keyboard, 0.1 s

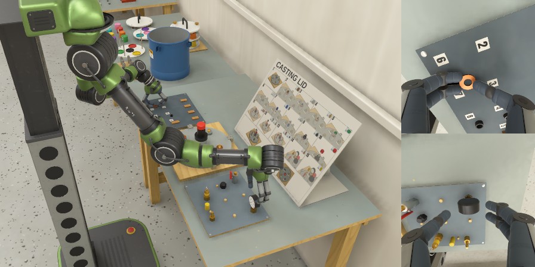R 211 1059 1045, 0 100 0, 38 0 -93, 63, tips 0 -41 145, 12 40 147, -12 40 146. L -232 1158 1773, 6 100 0, 100 -6 -6, 16, tips 0 16 129, 12 -17 130, -12 -17 130. Base. Camera 1987, 0 60 80, 100 -1 0

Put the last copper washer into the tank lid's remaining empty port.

L> x15
